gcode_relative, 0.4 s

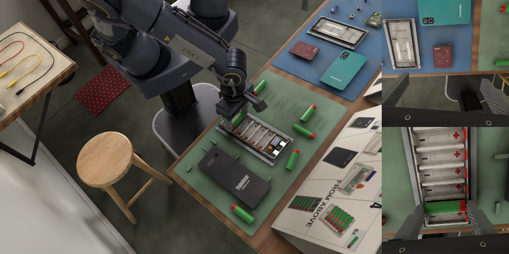R 437 -80 43, 0 0 -100, 13 -99 0, 64. L 411 279 235, 0 0 -100, 0 -100 0, 110. Base. Camera 780 -364 742, -51 20 -84, 63 75 -20

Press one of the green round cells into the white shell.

T1 G91 G1 X-0.2 Y0.1 Z-10.1 A0.0 B0.0 C0.0 S52.9
